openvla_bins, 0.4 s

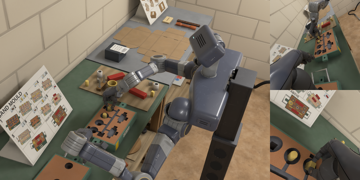R -137 86 1791, -6 79 62, -91 -30 29, 5, tips 15 33 124, 16 60 125, 6 45 63, -10 42 56, -22 41 51. L -198 241 1373, -5 67 74, -8 74 -67, 96, tips 15 12 123, 21 -106 124, 4 -106 125, -13 -107 122, -28 -104 102. Base. Camera 2109, 7 -79 -61

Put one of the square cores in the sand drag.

128 133 132 128 128 128 0 128 128 128 128 128 128 128 128 128 128 128 128 128 128 128 128 128 128 128 128 128 255 128 128 128 128 128 128 128 128 128 128 128 128 128 128 128 128 128 128
